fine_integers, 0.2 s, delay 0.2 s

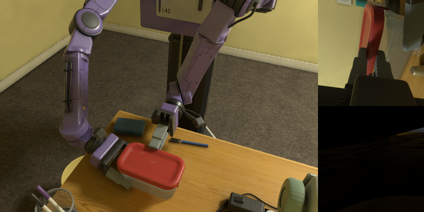R 626 43 21, 10 94 -34, -99 10 0, 78. L 574 80 86, 98 -2 -21, -21 0 -98, 17. Camera 1021 254 652, -71 -26 -65, -37 93 2
62630,4344,2125,-13702,15191,9605,7832,57359,7970,8638,-13515,13830,-11174,1676

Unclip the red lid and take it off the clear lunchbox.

62634,4357,2113,-13709,15202,9606,6839,57389,8024,8841,-13516,13820,-11178,1303
